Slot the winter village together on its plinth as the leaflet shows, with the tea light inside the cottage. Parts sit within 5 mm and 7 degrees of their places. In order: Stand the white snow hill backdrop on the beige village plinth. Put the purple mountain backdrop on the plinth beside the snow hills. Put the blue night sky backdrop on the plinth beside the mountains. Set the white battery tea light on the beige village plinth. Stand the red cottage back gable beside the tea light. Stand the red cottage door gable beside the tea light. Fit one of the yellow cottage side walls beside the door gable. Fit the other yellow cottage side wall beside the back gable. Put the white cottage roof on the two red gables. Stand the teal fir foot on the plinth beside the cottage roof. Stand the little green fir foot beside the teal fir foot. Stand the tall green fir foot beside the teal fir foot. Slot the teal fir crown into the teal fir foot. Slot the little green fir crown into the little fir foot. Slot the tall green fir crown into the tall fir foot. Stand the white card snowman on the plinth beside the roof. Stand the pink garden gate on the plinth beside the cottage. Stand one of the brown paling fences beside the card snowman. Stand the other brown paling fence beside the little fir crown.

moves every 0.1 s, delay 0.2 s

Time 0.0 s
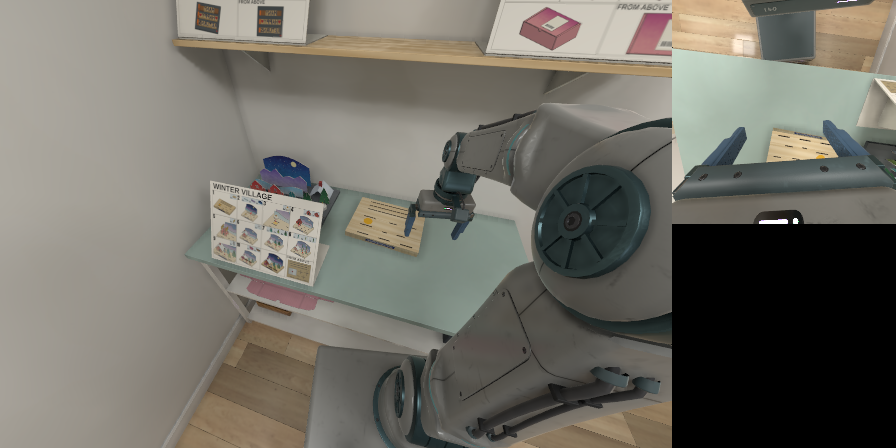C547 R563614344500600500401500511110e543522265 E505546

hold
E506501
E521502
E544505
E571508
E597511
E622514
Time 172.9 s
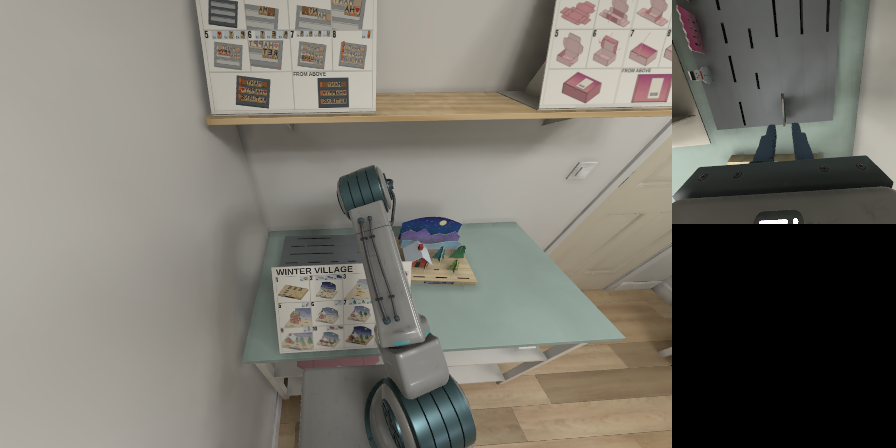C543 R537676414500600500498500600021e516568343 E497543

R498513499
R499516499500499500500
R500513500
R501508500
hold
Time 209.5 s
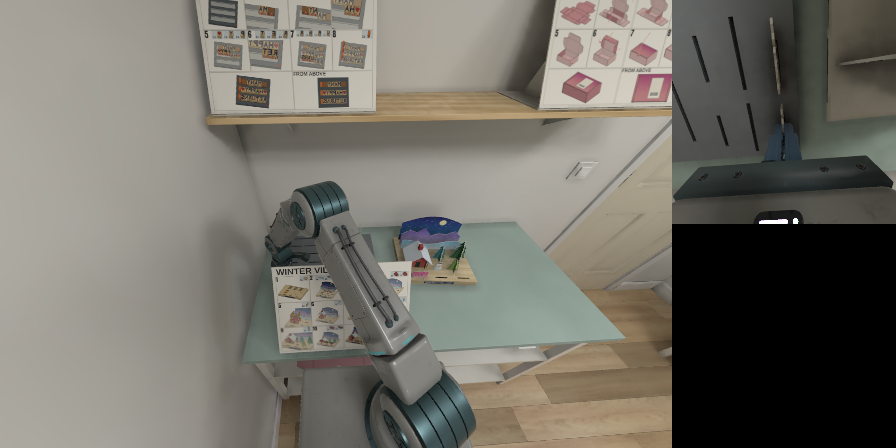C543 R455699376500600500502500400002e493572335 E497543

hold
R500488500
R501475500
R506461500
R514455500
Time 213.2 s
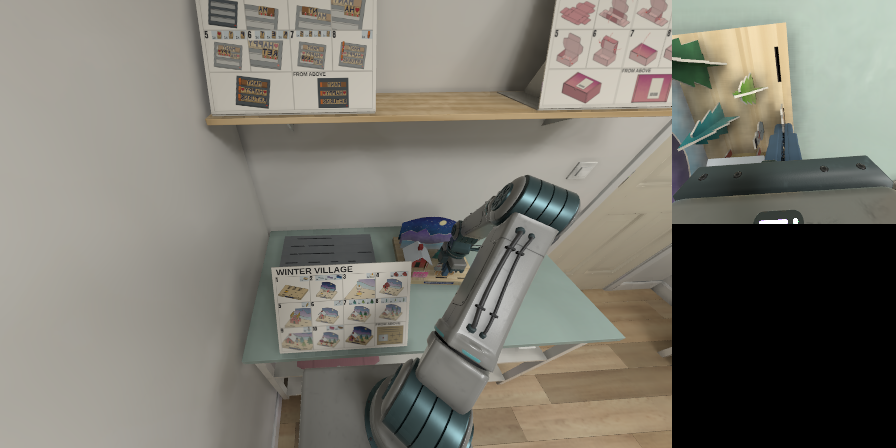C543 R609691377501600500495500400002e586564325 E497543

hold
R500501501499500501500
R500502501498500501500
hold
hold
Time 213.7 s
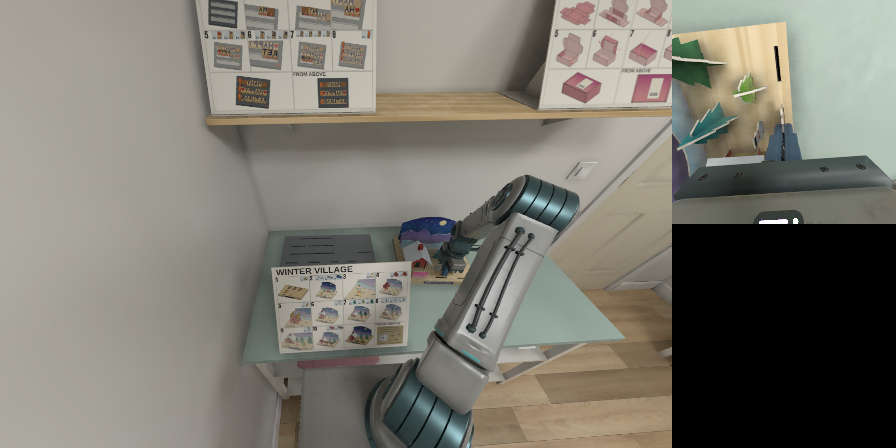C543 R609691377501600500494500400002e587565325 E497543

hold
R501502500
R501506500
R501508500
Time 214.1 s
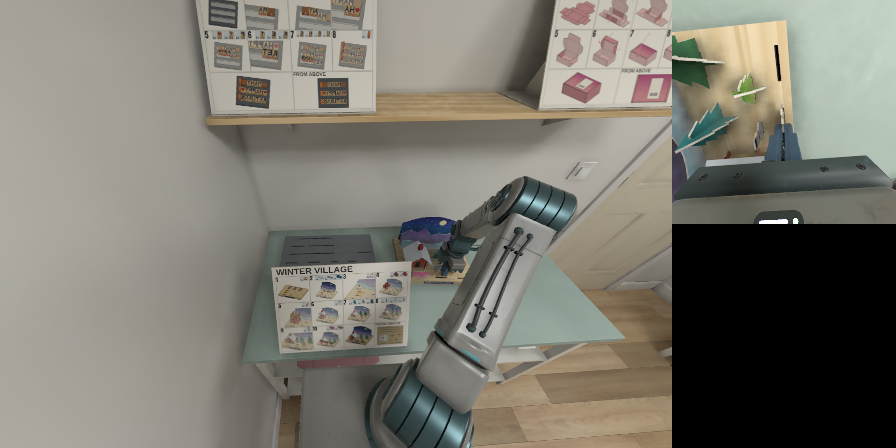C543 R609691377501600499495499400002e587565325 E497543

R500508500
R500508500
R500508500
hold
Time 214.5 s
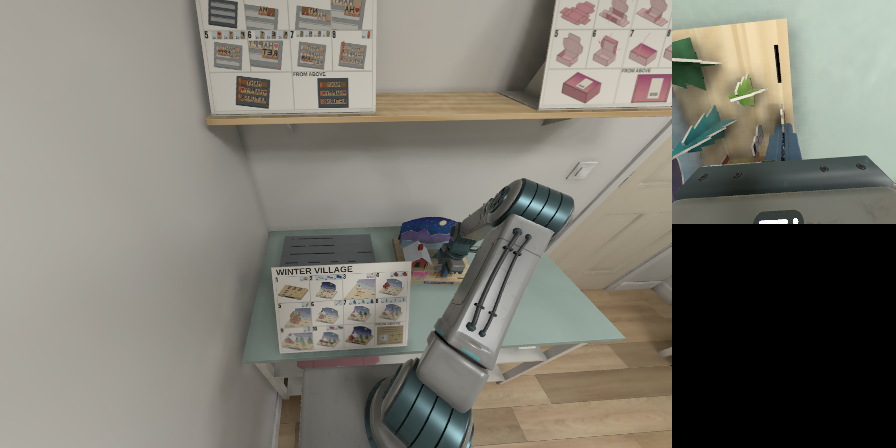C543 R609694377501600499495499400002e588567327 E497543

hold
R500501500
hold
R500501500500500500516
hold
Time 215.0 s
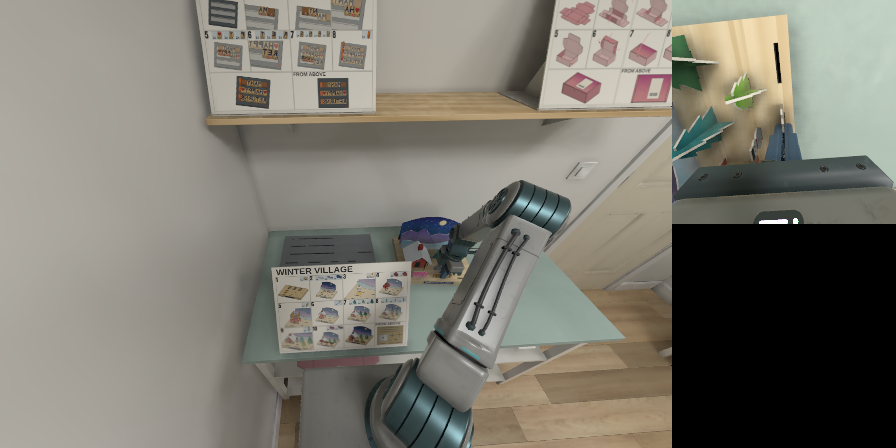C543 R609696377501600499495499400002e588568327 E497543

hold
hold
hold
hold
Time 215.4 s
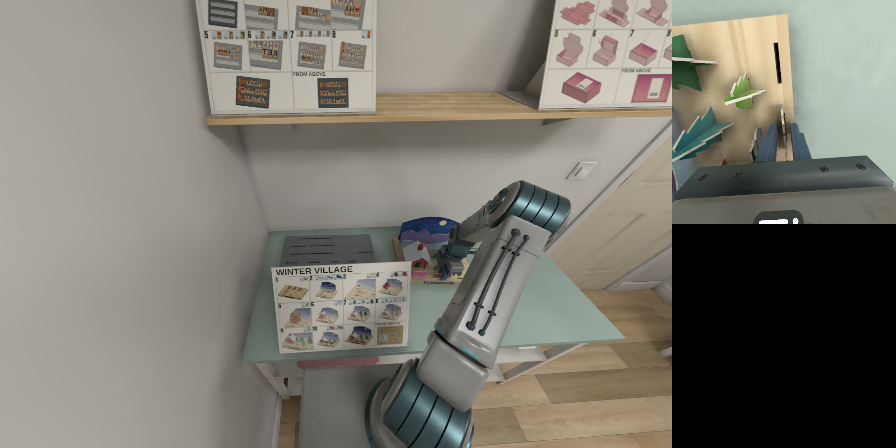C543 R609696377501600499495499400018e588568327 E497543

hold
hold
hold
R500490500500500500504
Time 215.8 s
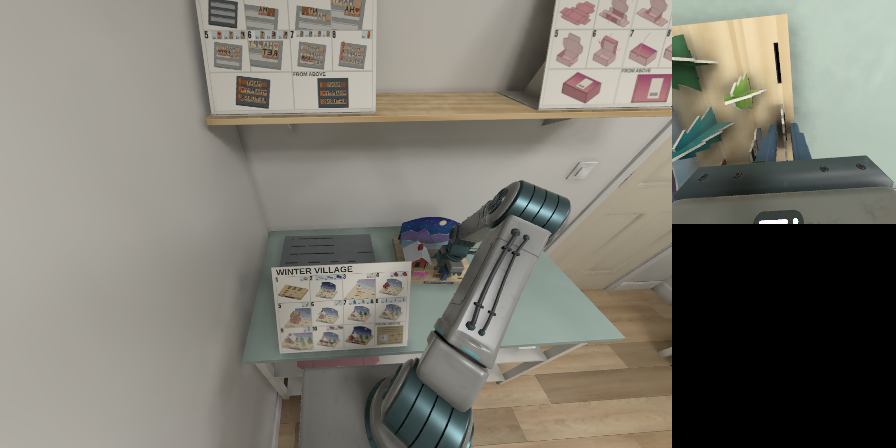C543 R609696377501600499495499400018e588568327 E497543

R499477500
R498462500
R494454499
R481455499
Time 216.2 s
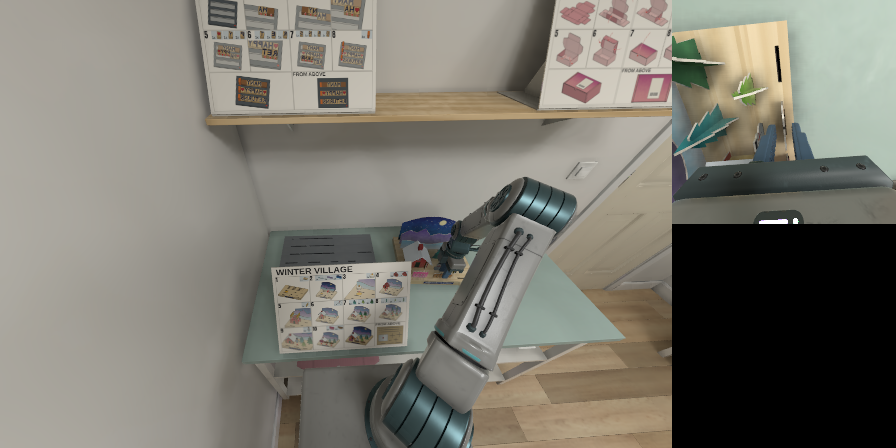C543 R609688377501600499494499400022e586563324 E497543

R466464499499499500500
R454480500
R448494500500499500500e470485503
R445503499500499501500
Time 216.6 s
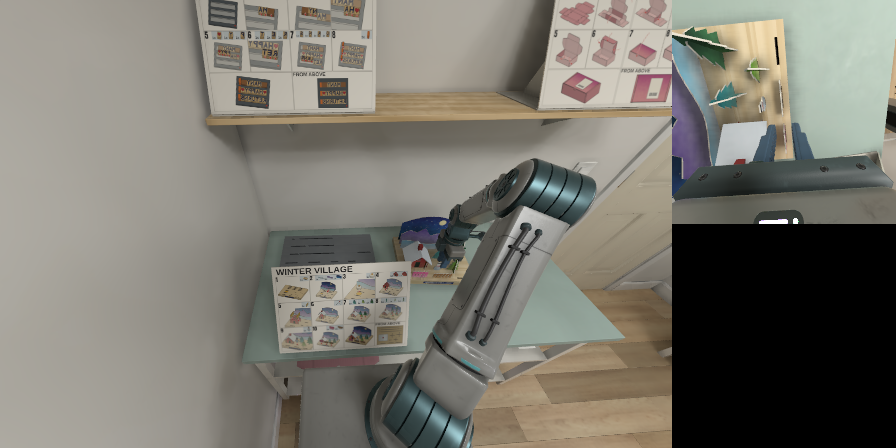C543 R597673377501600498495498400022e577551319 E497543

R444505499
R444505499500499500500
R444505499500499500500
R444505499500499500500
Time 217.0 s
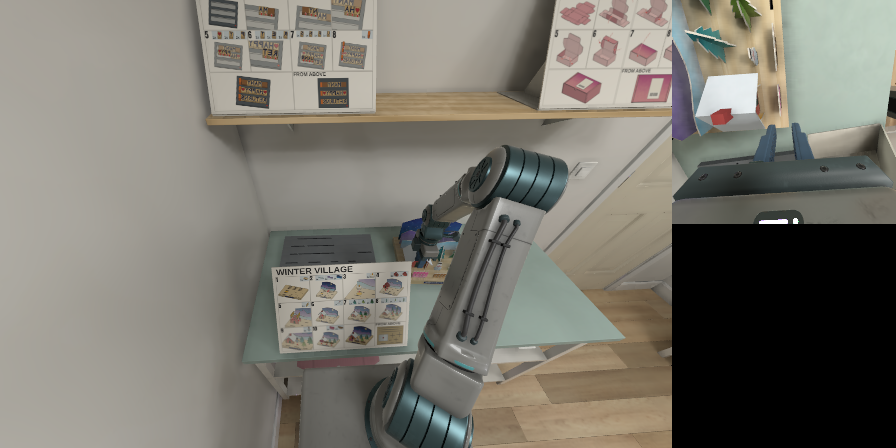C543 R574674377501600499496499400022e565548322 E497543

R445506499
R445505500500499500500
R444505499
R444505499500499501500
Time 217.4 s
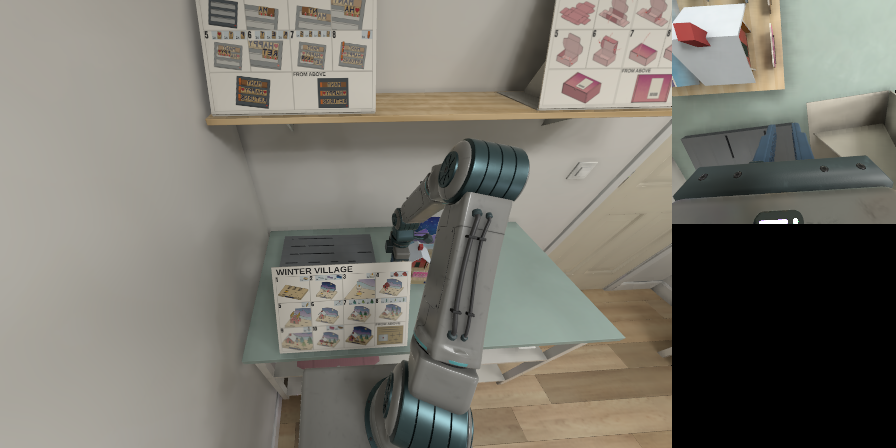C543 R552677377501600499498499400022e553547325 E497543

R445506499500499501500
R445506499
R444505499500499500500
R444505499
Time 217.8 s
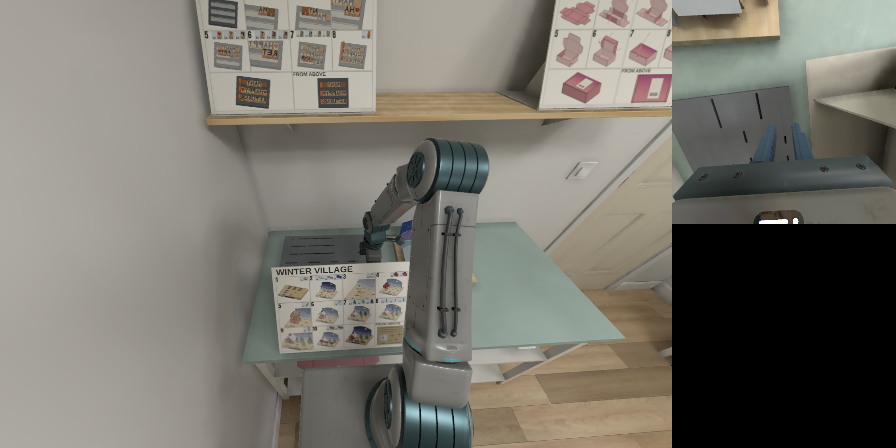C543 R529679377501600499499499400022e541548328 E497543

R445505499501499500500
R445505499501499501500
R444505499
R444505500500499501500
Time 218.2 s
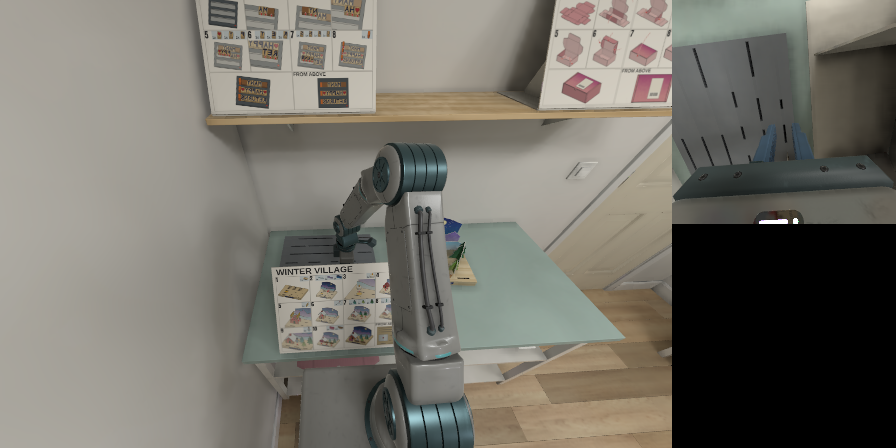C543 R506681377501600499500499400022e527550331 E497543

R445506499
R450511499500499500500
R457516499501499500500
R474520500
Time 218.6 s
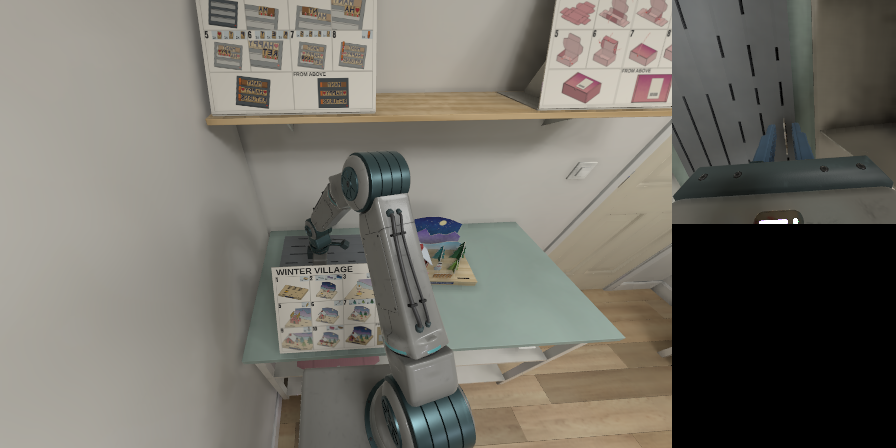C543 R484684377500600499501499400022e514556333 E497543

R489519500
R499512500
hold
hold
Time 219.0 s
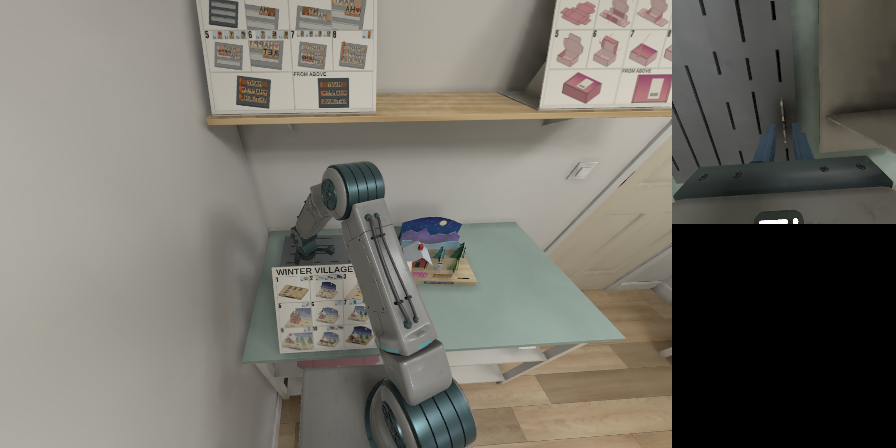C543 R477691377500600500502500400022e508561335 E497543

hold
hold
R501509500e495506502
R501517500
R501520500
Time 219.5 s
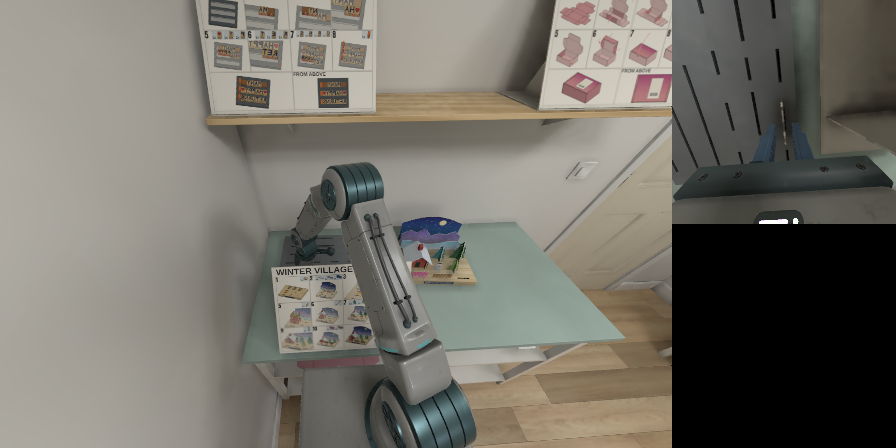C543 R477691377500600500502500400022e508562336 E497543

R501515501
R501508500
R500503500
hold
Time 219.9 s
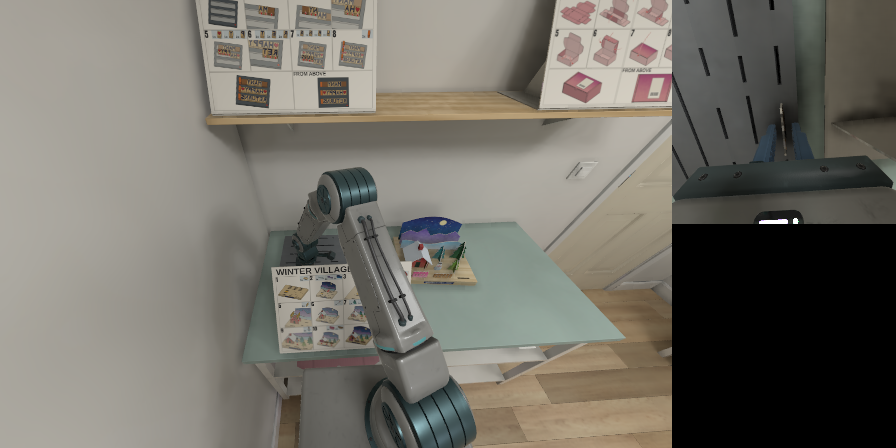C543 R477698377500600500502500400022e506566338 E497543

hold
R500499500500500500478
hold
hold
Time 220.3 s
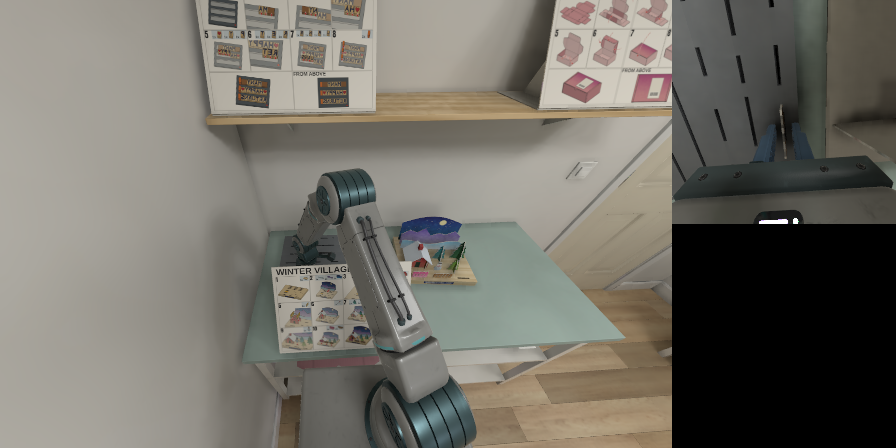C543 R477699377500600500502500400021e506566338 E497543

hold
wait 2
R500490500
R503479500
R516472500
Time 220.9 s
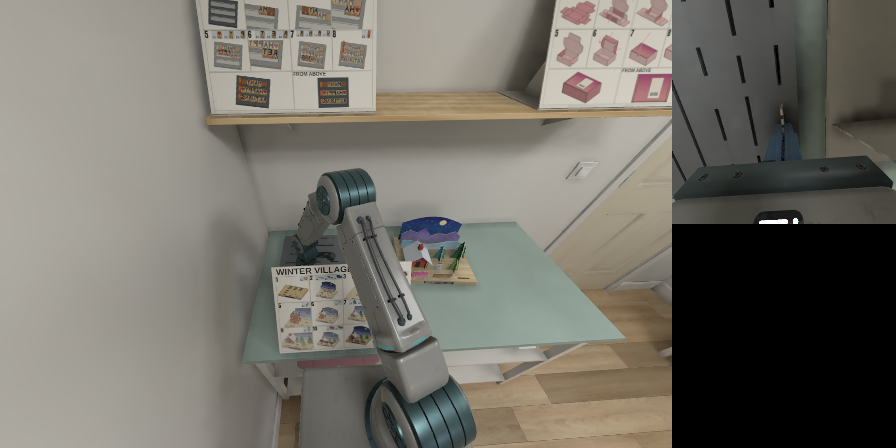C543 R477698377500600500502500400002e506565337 E497543

R532472500
R545479501
R552486501499501500500
R555491500
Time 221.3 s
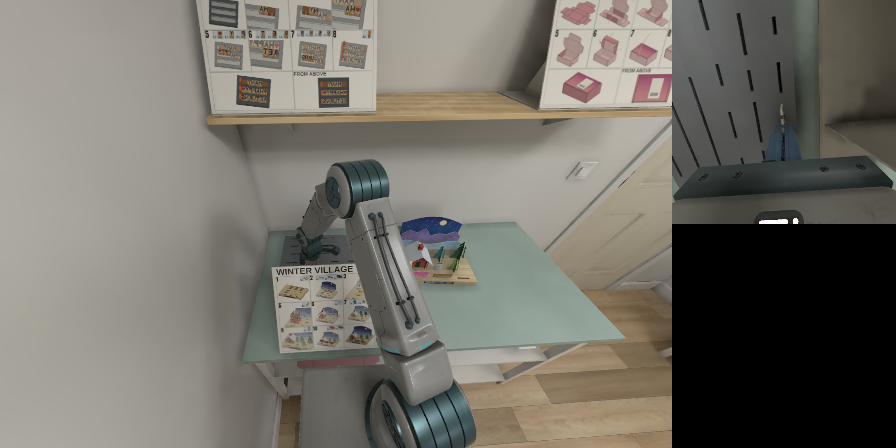C543 R485688377500600501502501400002e516556333 E497543

R556491500
R556491500
R555491500500501500500
R555491501
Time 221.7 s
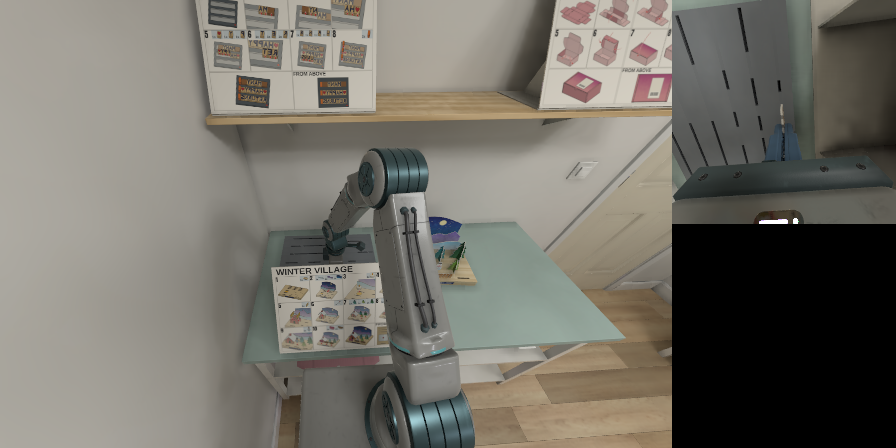C543 R508683377500600500501500400002e531551332 E497543

R556492501500501499500
R556493500
R555495500500501500500
R555496500500501500500
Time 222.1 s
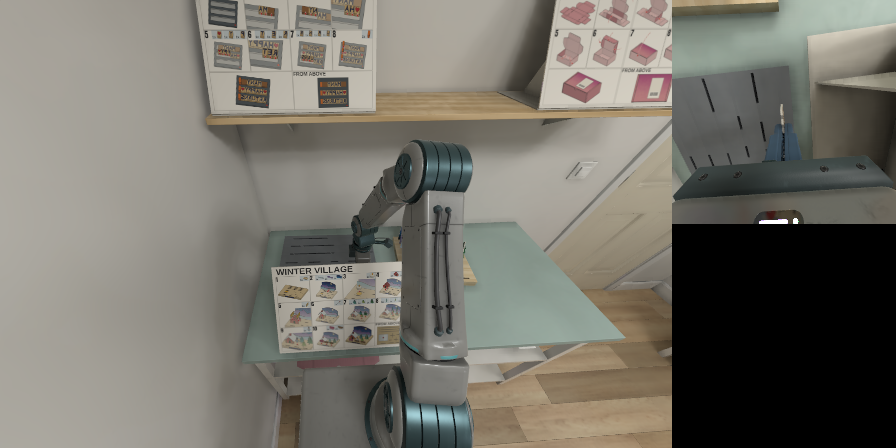C543 R531680377500600500500500400002e544548328 E497543

R556496501
R556497501500501499500
R556499500
R556500500
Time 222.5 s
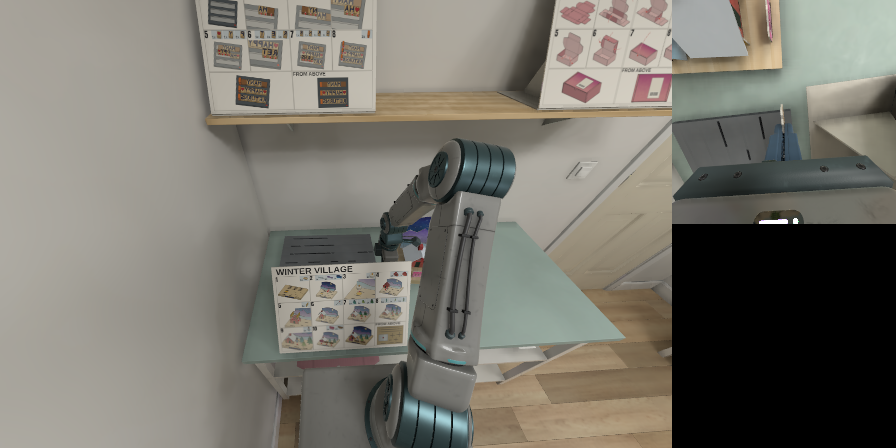C543 R553678376500600500499500400002e558548325 E497543

R556500500500501500500
R556501500
R555503500e526510497
R555504501500501499500
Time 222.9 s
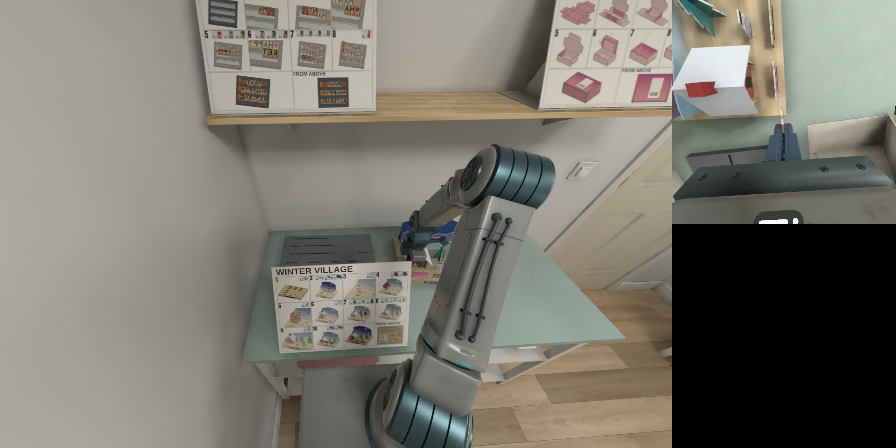C543 R576678376500600500497500400002e570550322 E497543

R555504501
R556505500
R556505500500501500500
R556505500
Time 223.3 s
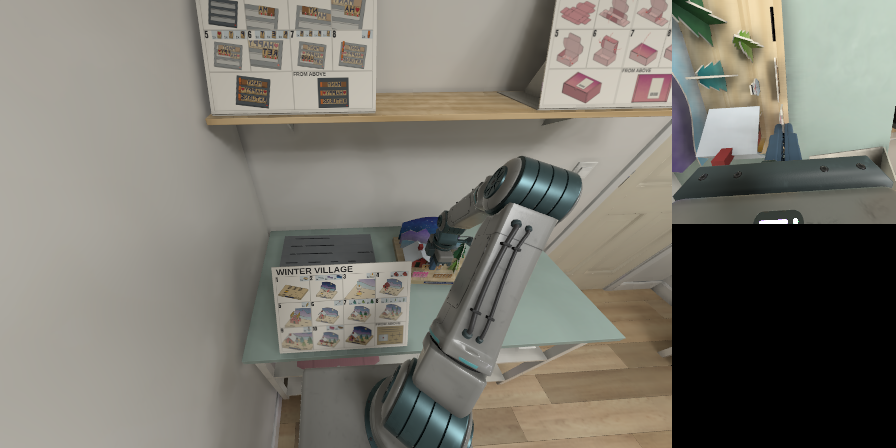C543 R599680376501600499497499400002e581556321 E497543

R555506500
R551510500500501499500
R544516501
R526520501
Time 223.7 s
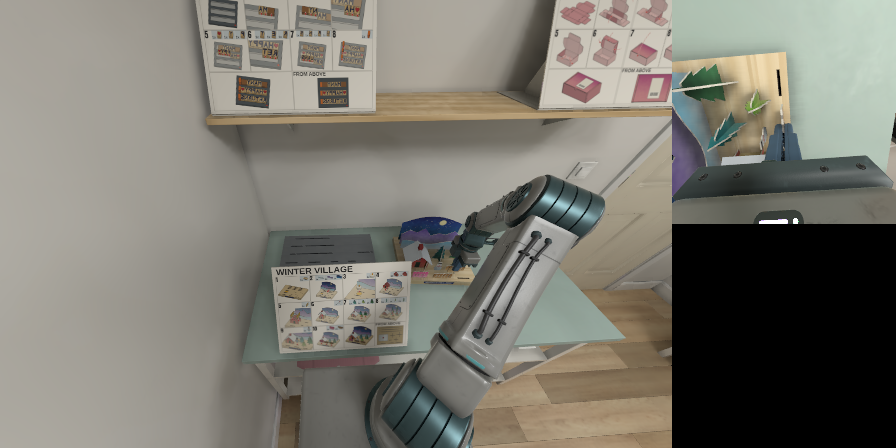C543 R622682376500600499496499400002e593564319 E497543

R510520500
R501512500
hold
hold
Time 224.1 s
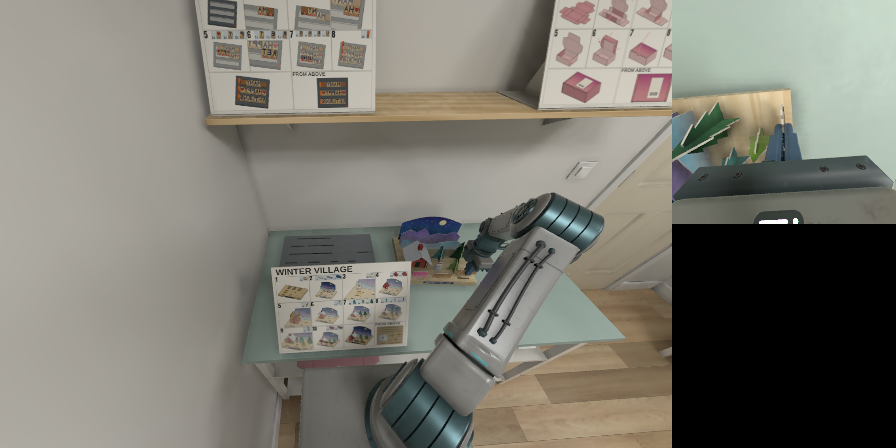C543 R631690376501600499495499400002e597571321 E497543

hold
R499500500
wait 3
R500502500501500501500
R500503500501500502500
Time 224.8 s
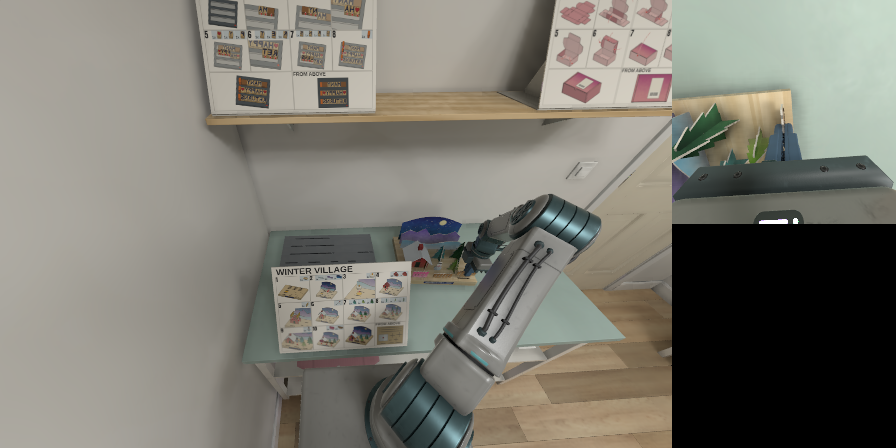C543 R631690376501600499495499400002e597571321 E497543

R500503500
hold
hold
hold
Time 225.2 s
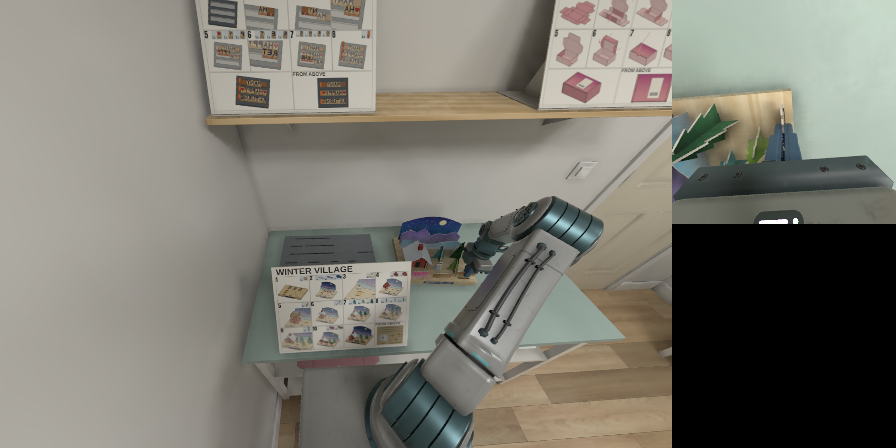C543 R631691376499600500495500400002e599572320 E497543

R500503500
R500506500
R500508500
R501508500
R500509500
